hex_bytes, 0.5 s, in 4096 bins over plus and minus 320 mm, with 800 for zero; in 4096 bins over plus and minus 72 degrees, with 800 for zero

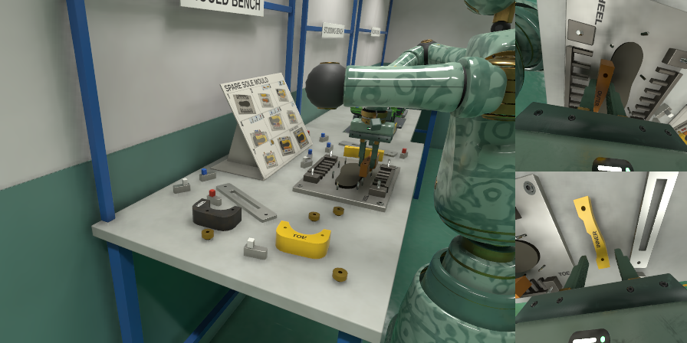R 421 339 1186, -1 100 0, 43 0 90, 48. L 322 335 933, 0 100 0, -89 0 46, 19. Base. Camera 409, 1 37 93, 100 -3 0

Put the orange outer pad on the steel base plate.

8008008D97FA7F77F78F28048038A0800800800FFF800800800
